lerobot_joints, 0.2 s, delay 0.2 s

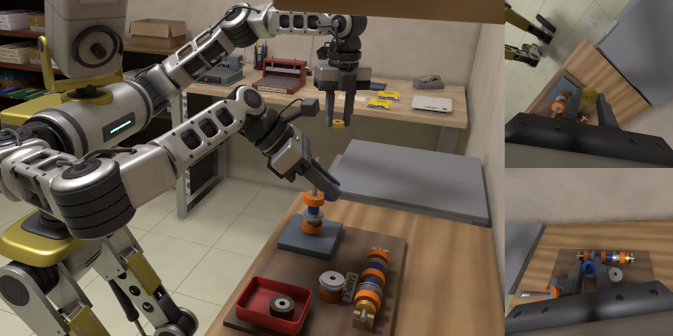R joints 100 31 -83 103 -123 75 63, 569 -63 197, 75 16 -64, 21 -98 0, 22. L joints 131 20 -129 58 -47 94 142, 537 198 234, 0 0 -100, 90 44 0, 29. Torso joints 337. Base. Camera 648 -786 554, -27 87 -41, 95 31 2
{"right_j1.pos": 99.9, "right_j2.pos": 31.4, "right_j3.pos": -83.1, "right_j4.pos": 102.6, "right_j5.pos": -122.7, "right_j6.pos": 75.0, "right_j7.pos": 62.6, "right_grip.pos": 20, "left_j1.pos": 131.2, "left_j2.pos": 20.1, "left_j3.pos": -129.4, "left_j4.pos": 58.1, "left_j5.pos": -46.7, "left_j6.pos": 93.9, "left_j7.pos": 141.9, "left_grip.pos": 26, "t1.pos": 336.9, "forward.pos": 0.0, "left.pos": 0.0, "turn_left.pos": 0.0}

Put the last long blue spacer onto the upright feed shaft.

{"right_j1.pos": 105.9, "right_j2.pos": 19.2, "right_j3.pos": -79.9, "right_j4.pos": 97.4, "right_j5.pos": -119.0, "right_j6.pos": 83.2, "right_j7.pos": 66.8, "right_grip.pos": 0, "left_j1.pos": 131.3, "left_j2.pos": 20.0, "left_j3.pos": -129.4, "left_j4.pos": 58.0, "left_j5.pos": -46.7, "left_j6.pos": 94.0, "left_j7.pos": 141.9, "left_grip.pos": 0, "t1.pos": 336.7, "forward.pos": -0.1, "left.pos": 0.0, "turn_left.pos": 0.0}
